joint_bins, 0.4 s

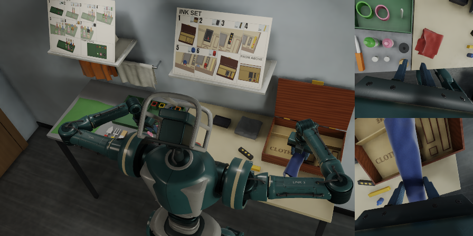R joints 102 79 -108 112 88 -80 43, 401 -380 151, 6 1 -100, -17 -99 -2, 47. L joints 54 94 -56 136 94 -73 32, 317 307 181, 14 -21 -97, -18 -97 19, 33. Torso joints 429. Base. Camera -568 -419 1512, 56 36 -75, 39 -91 -15

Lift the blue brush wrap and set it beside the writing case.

123 119 131 120 127 132 184 104 128 128 128 128 128 128 128 77 128 128 128 128
